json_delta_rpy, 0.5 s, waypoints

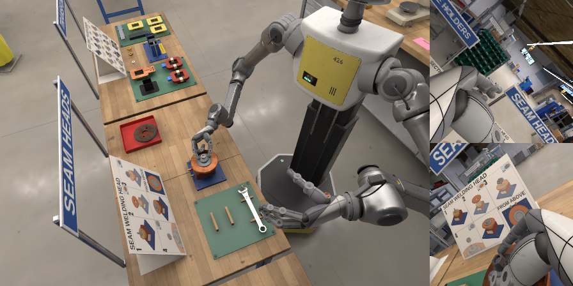R 571 -221 128, 48 81 -33, 86 -51 -3, 17, tips 15 27 134, 17 74 136, 7 46 79, -11 44 71. L 647 225 535, 16 -99 -4, -98 -17 6, 104, tips 9 10 133, 25 -112 135, 7 -113 135, -11 -113 131. Base. Camera 927 370 1121, -35 -49 -80, -75 65 -7

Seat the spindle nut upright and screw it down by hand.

{"right": {"position": {"x": -1.5, "y": -5.5, "z": 4.2}, "rotation": {"roll": -16.1, "pitch": 9.0, "yaw": -0.6}, "thumb": {"thumb_x": 0.0, "thumb_y": -0.1, "thumb_z": 0.0}, "index": {"index_x": -0.1, "index_y": -0.2, "index_z": -0.1}, "middle": {"middle_x": -0.1, "middle_y": 0.3, "middle_z": -0.4}, "ring": {"ring_x": 0.0, "ring_y": -0.5, "ring_z": -0.8}}, "left": {"position": {"x": 0.0, "y": -0.3, "z": 0.1}}}
